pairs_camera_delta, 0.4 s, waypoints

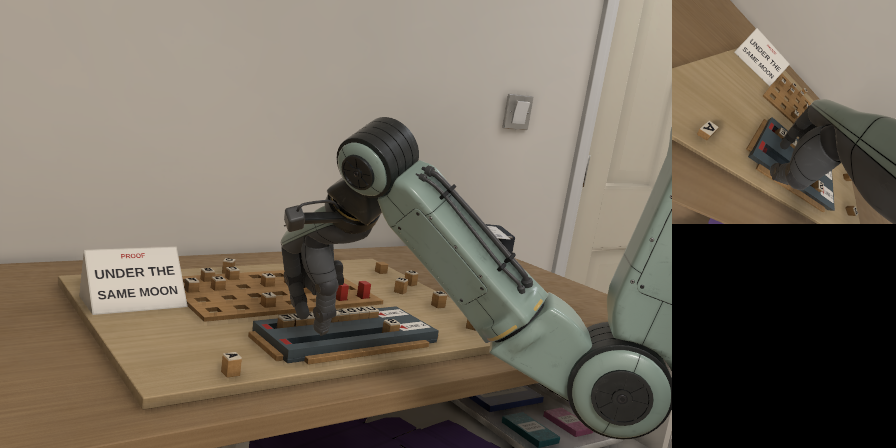R -32 117 934, 0 95 31, -49 -26 83, 15, tips 19 32 148, 20 81 150, 8 52 89, -14 48 80. Camera 398, 12 -97 -22

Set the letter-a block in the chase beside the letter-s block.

position x=-78 y=+7 z=-63 rotation rx=+2.1 ry=+0.6 rz=-4.9 thumb thumb_x=+1 thumb_y=+0 thumb_z=+0 index index_x=+0 index_y=+0 index_z=+0 middle middle_x=+0 middle_y=+1 middle_z=+1 ring ring_x=+0 ring_y=+0 ring_z=-1
